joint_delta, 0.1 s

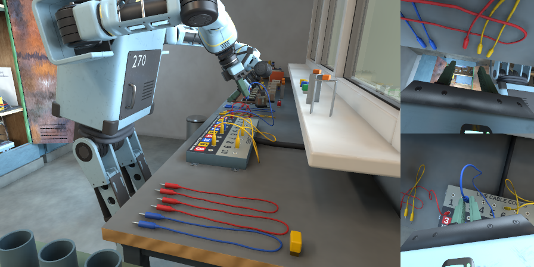R joints 115 -2 -108 98 68 -66 82, 450 118 161, 48 18 -86, 42 -90 5, 11. L joints 102 56 -116 82 110 -105 19, 350 426 74, -69 3 -72, -7 -100 3, 52. Torso joints 495. Base. Camera 559 -946 347, -25 92 -32, 96 26 2

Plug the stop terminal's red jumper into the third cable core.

R456465463483377517601489 L463465486424509487473500
